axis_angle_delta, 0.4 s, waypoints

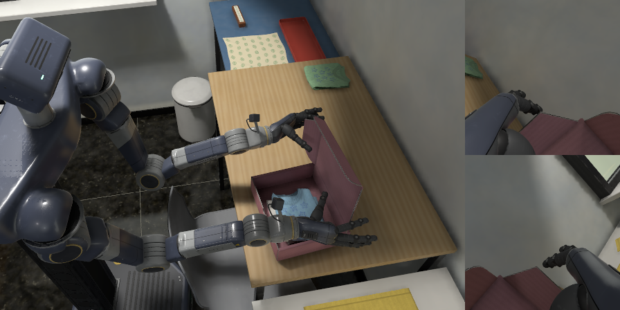R 740 -92 1085, 77 64 -7, 64 -76 8, 96, tips 15 -19 121, 21 106 124, 4 147 108, -17 140 103, -37 121 88. L 706 178 1084, 91 -41 -7, -41 -91 -9, 96, tips 16 18 121, 21 -104 125, 4 -147 108, -17 -139 103, -36 -121 89. Base. Camera 445 -641 1996, 1 63 -78, 100 -3 -1

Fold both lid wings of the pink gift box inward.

right position: -0.4 0.3 0.8; rotation: 0.93 0.35 -0.12 4.0; thumb: 0.0 0.1 0.0; index: 0.0 -0.1 0.0; middle: 0.0 -0.1 0.0; ring: 0.0 0.0 0.0; little: -0.1 0.1 -0.2
left position: -2.0 -0.6 0.8; rotation: -0.47 0.09 0.88 7.9; thumb: 0.0 0.0 0.0; index: 0.0 -0.3 -0.1; middle: 0.0 0.0 0.0; ring: 0.0 0.0 0.0; little: 0.0 0.0 0.0
base: 0.0 0.0 0.0
